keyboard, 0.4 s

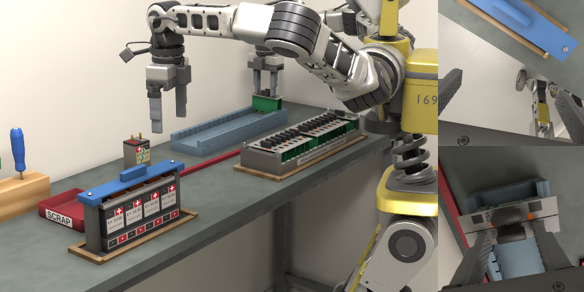R 143 579 2285, 0 100 0, 78 0 -63, 50. L -106 423 1441, 0 100 0, 35 0 94, 110. Base. Camera 687, 0 32 95, 100 1 0

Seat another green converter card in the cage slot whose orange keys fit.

R> f1 x40
